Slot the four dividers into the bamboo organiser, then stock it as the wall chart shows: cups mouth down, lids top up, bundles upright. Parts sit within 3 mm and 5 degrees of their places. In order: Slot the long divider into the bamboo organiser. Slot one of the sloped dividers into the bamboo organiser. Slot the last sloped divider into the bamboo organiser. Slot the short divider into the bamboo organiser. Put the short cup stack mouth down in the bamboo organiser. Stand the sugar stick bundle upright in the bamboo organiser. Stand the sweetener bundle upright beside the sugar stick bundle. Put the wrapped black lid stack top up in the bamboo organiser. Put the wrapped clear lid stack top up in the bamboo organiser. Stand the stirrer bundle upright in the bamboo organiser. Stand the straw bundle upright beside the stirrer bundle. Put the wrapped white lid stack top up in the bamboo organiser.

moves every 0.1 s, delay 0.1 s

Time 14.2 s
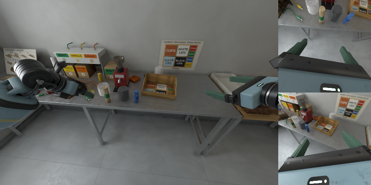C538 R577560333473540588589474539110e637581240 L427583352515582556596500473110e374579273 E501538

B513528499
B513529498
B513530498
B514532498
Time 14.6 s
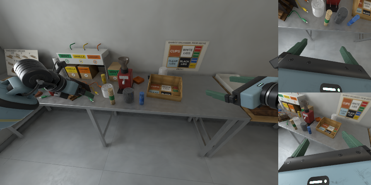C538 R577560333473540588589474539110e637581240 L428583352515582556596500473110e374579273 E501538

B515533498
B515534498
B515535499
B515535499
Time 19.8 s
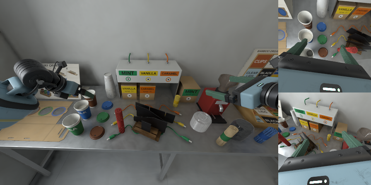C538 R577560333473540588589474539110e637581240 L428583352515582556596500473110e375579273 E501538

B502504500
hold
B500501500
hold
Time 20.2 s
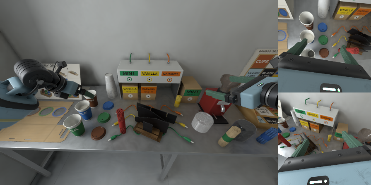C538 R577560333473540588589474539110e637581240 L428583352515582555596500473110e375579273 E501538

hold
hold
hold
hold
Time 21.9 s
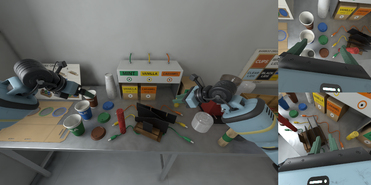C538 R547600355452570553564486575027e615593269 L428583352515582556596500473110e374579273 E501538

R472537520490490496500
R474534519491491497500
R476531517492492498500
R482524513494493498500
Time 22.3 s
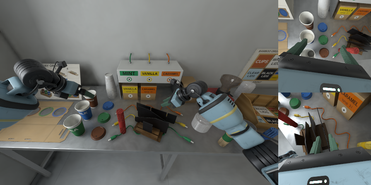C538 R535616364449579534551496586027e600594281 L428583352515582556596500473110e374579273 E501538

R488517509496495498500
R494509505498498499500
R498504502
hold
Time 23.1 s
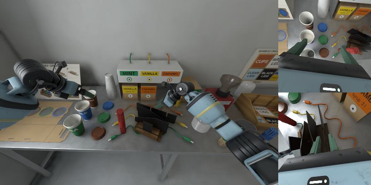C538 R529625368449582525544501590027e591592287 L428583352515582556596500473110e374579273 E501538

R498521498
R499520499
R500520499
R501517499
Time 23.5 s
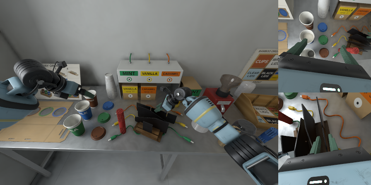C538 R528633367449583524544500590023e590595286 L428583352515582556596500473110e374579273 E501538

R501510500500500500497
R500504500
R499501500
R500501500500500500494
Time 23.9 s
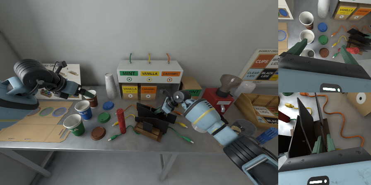C538 R528637367449583524544500590017e590597285 L428583352515582556596500473110e374579273 E501538

R500500500
R500499500500500500497
hold
R500500500500500500497
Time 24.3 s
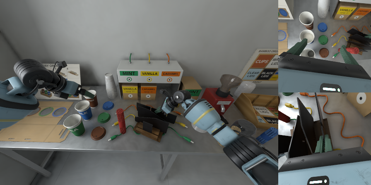C538 R528637367449583524544500590005e590597285 L428583352515582556596500473110e374579273 E501538

hold
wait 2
R500490500 L507499500500504500460
R501480499500501500504e503497501 L516498499500508500460
R505471495500504500500e509497498 L525496499500511501460
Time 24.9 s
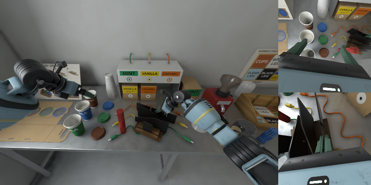C538 R528636367449583524544501590004e590596285 L429583352516582555596500471104e375579273 E501538

R511469490500507500500 L531496498499514501460
R517467484500512500500 L535495498499517500460
R521470479500515500500 L537496498499518500460
R523472476500517500500 L537497497499519501460
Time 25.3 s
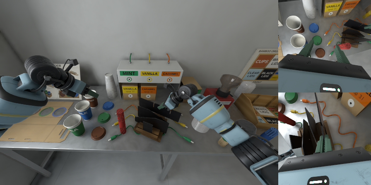C538 R532623363453583530554500584004e597595282 L441581351527582550588501452067e380579279 E501538

R523471476500517501500 L536498497499519501473
R523472476499517501500 L536500497499518500500
R524472476499517500500 L535502497499518500500
R524472476500517500500 L535503497500518501500
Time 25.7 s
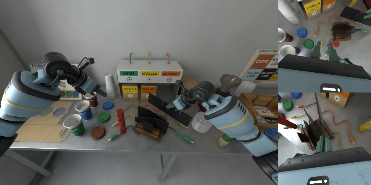C538 R542610353462582542574500568004e609594275 L457581350538584539571501430026e388579287 E501538

R524472476500517500500 L534504497500518501500
R524472476499517500500 L533505497499518500500
R523472477499517500500e512492493 L534507497499518500500
R521474478500516500500 L536511497500518501500
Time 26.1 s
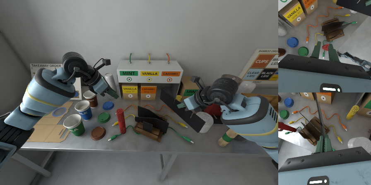C538 R553598342474583550589500546004e617590270 L472582348546585527549501413026e397579293 E501538

R519477480500514500500 L538513497500518501500
R516482485500511500500 L539516496500518501500
R511487490500508500500e509489498 L539518496500518501500
R505493494e508488498 L538520497500518501500
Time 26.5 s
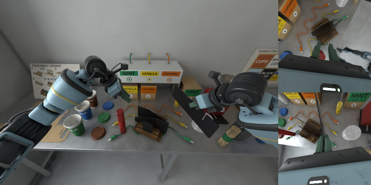C538 R561588334485582555596500526004e621587267 L489588347550586513524501403026e409580298 E501538

R502497498499501500500e506491499 L537522497500518501500
R501499500e503495499 L536525497500518500500
Re502499499 L535528496500518500500
L534528496501518501500
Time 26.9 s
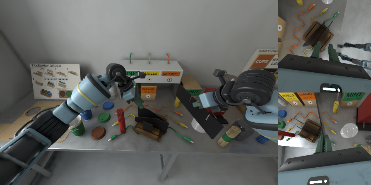C538 R563586332487583554597500523004e624583267 L505598346550586498496501400026e423581301 E501538

L534529496501518501500
L532527497500517501500
L529525498500515501500
L522519498501512500500
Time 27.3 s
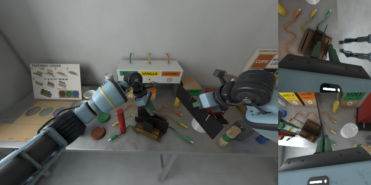C538 R563586332487583554597500523004e624583267 L519611344547587485469500405026e438581302 E501538

L515513498501508500500
L508506499500504500500
L503502500500502500500
hold
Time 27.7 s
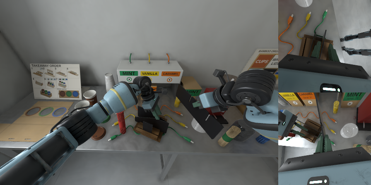C538 R563586332487583555597500523004e624583267 L527617344544587479457500410026e448580302 E501538

hold
L500509501500500500493
L500517502501500501500
L501521502
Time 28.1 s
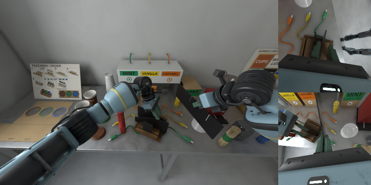C538 R563586332487583555597500523004e624583267 L527618344544587479456501410026e449580302 E501538

L501520501500500500497
L500520500
L500517500
L500510500
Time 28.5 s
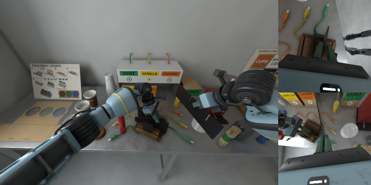C538 R563586332487583554597500523004e624583267 L527627344543588479456500410016e450583300 E501538

L500504500
L500501500
L500501500500500500494
hold
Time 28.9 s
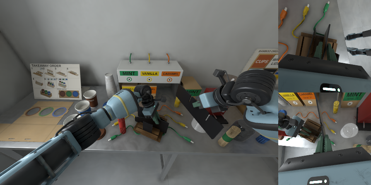C538 R563586332487583555597500523004e624583267 L527630345543588479456501410016e450584300 E501538

L500500500500500500494
hold
hold
hold
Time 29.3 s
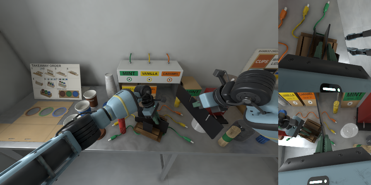C538 R563586332487583555597500523004e624583267 L527630345543588479456501410011e451584300 E501538

L500499500500500500497
hold
L500500500500500500497
hold
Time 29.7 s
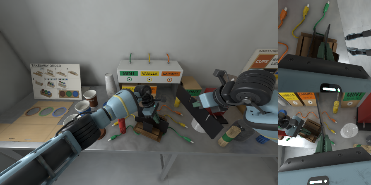C538 R563586332487583554597500523004e624583267 L527630344543588479456501410004e451584300 E501538

hold
L500500500500500500504
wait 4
R500492500 L499489500
R500482500 L499477500e496496503
R499472500e502479511 L498463500501496500500e491493504
R499467500e506467510 L496455500500492500500
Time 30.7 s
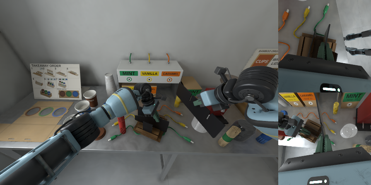C538 R563582332487583555597500523004e623581268 L527625344543588480456501410003e449582300 E501538

R500460500e508457508 L494447500500488500500
R500459499e507456507 L492448499499485500500
R500460500e504462507 L491446500500484500500
R500465500e501469506 L491446500500484500500
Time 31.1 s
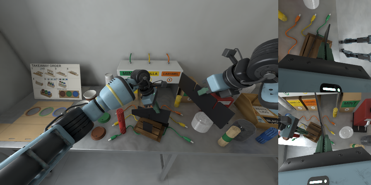C538 R563567333487583555597500523004e626565273 L525604344546588488472501404003e443578303 E501538

R500473500e501475503 L492445500500484499500
R500481500e500484502 L492445500500484500500
R500490500e499493501 L491446500499484500500
R500496500 L491446501499484500500
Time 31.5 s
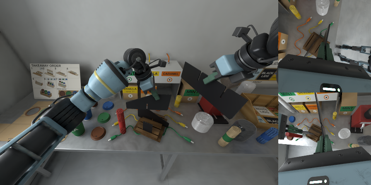C538 R563554333487583555597500522004e626553274 L521580344548588499496501400003e438569306 E501538

L490446501500483500500
L489448500500483500500
L488452499500482500500e492465502
L487457499500481500500e489464501
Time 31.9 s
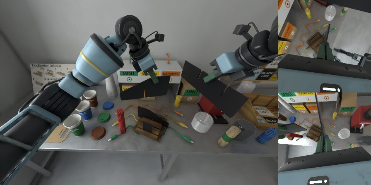C538 R563554333487583554597500523004e626553275 L516557344547587511522501402003e437556308 E501538

L486465500500481500500e486467499
L486474499500482500500e487473497
L488482499500482500500e491481497
L490488500500482500500e492483497
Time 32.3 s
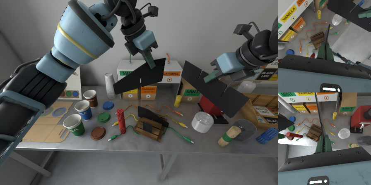C538 R563553333487583554597500523004e626553275 L511541344543587524548501412003e431541307 E501538

L491493501499481501500e491483497
R500499500 L491492500500481500500e493484497
L490495499500482500500e494487497
L490496499500482500500e492483495
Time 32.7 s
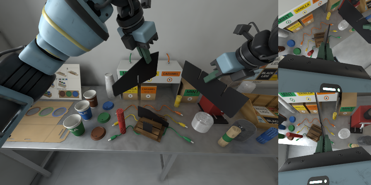C538 R563554333487583554597500523004e626553275 L506537344534587535571500430003e428534306 E501538

L489498500500481501500e493484495
L489499499500481501500e494484495
L489501499499482500500e494485495
L488501499499482500500e493482493
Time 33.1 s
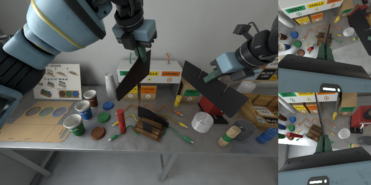C538 R563554333487583554597500523004e626553275 L502536343523587543588501452003e425528304 E501538

L488502498500483500500e494482493
L490503498500484500500e496488495
L492504499500487500500e498493497
L494502499500491500500e498493497
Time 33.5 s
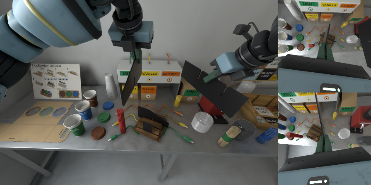C538 R563554333487583554597500523004e626553275 L497537343512587548597500476003e422521302 E501538

Le498493497
hold
L500499500500499500500e500495498
Le500496498
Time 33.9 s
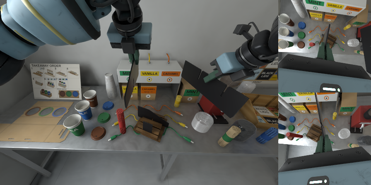C538 R563553333487583555597500523004e626553275 L495537342508587548599500484003e422519300 E501538

hold
hold
hold
hold
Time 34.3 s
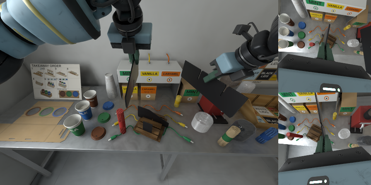C538 R563554333487583555597500523004e626553275 L495537343508587549599500485003e422518300 E501538

hold
B500498500
B501497500
B501495500
